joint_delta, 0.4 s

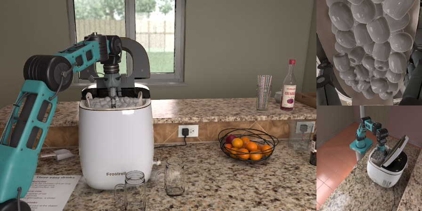R joints 29 26 58 -1 90 -29, 480 -252 337, 8 -5 -100, 100 3 8, 106, tips 0 -64 121, 19 60 122, 0 61 123, -19 61 123. Camera -582 -349 600, 97 -7 -25, -7 -100 0

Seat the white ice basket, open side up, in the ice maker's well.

R501528470496548497490t500537506i500478504m500482505r500481505
